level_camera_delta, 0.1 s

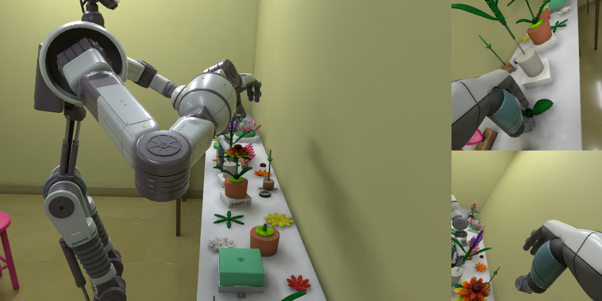R 92 268 1339, 30 84 46, 45 -55 70, 64, tips 21 16 153, 34 100 155, 9 100 155. L 35 670 1736, 0 100 0, -65 0 76, 16, tips 21 -32 153, 23 -84 155, 9 -54 93. Camera 692, 1 31 95, 100 -4 0

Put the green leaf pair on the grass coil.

R500500500t500500500i500500500 L500500500500500500493t500495500i501506500m500500499
